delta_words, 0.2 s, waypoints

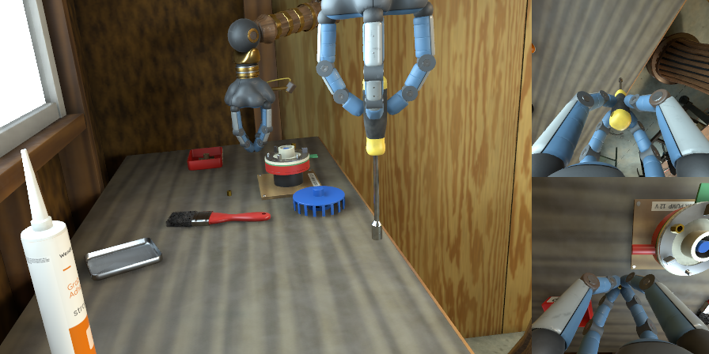R -62 354 1312, -1 100 -1, -65 -1 -76, 6, tips 0 -12 178, 12 0 179, 0 13 178, -15 0 178. L 130 133 653, 0 100 0, 21 0 98, 26, tips 0 23 177, 22 0 178, 0 -23 178, -21 0 177. Base. Camera 1383, -3 32 95, 100 9 0

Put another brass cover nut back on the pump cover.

R right 12 up 34 near 33 tipaway 0 close 6t500505497i491500495m500492495r509501495 L right 0 close 15t502484490i482497491m502523486r515501492 B500500500
